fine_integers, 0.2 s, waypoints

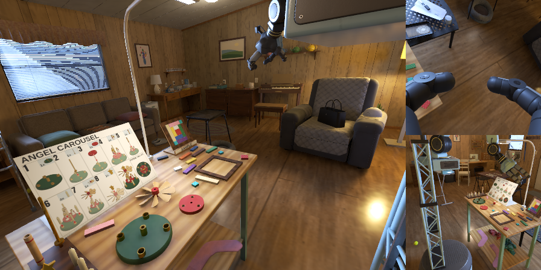R 503 -466 484, 52 -52 -68, -49 -83 26, 42, tips 0 -37 161, 30 124 157, 0 29 160, -30 124 157. Base. Camera 91 484 493, 62 -71 -35, -77 -64 -7
50288,-46555,48375,24867,-5288,9274,4231,0,-3694,16116,3034,12389,15734,0,2867,15951,-3034,12386,15736,0,0,0

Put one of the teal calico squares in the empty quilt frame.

55028,-43368,49966,25299,-4843,9965,4036,0,-3594,15916,3034,12482,15770,0,2767,15951,-3034,12482,15770,-2,0,0
